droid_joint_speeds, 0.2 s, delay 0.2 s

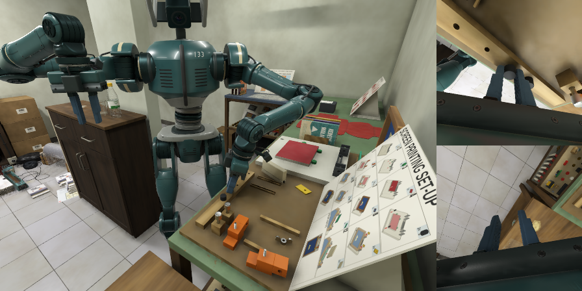R joints 95 63 -75 122 -78 105 -120, 367 -254 293, 1 0 -100, -1 100 0, 29. L joints 64 45 -85 108 -102 71 137, 398 128 48, -6 -25 -97, 97 -23 0, 18. Torso joints 474. Base. Camera 932 11 450, -90 13 -42, 15 99 -1

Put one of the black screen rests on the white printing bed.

[-0.02, 0.01, -0.01, -0.01, -0.02, -0.01, -0.02, 0.73, 0.02, 0.86, -0.13, 0.75, 0.10, -0.14, -0.31, 1.00, 0.004, 0.000, 0.000, 0.00]
